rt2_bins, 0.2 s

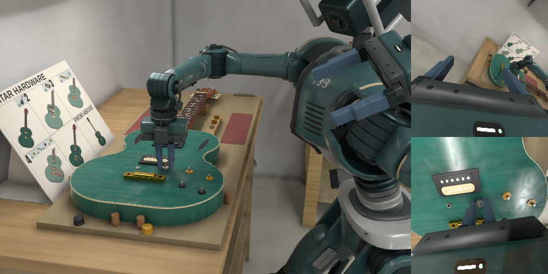R 467 -60 90, 0 -1 -100, -100 9 0, 16. L 180 347 411, 89 -7 -46, 5 -97 24, 110. Base. Camera 357 994 616, 1 -92 -39, -100 -1 1

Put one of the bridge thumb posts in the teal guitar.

0 128 128 128 128 128 127 254 128 128 128 128 128 128 0 128 128 128
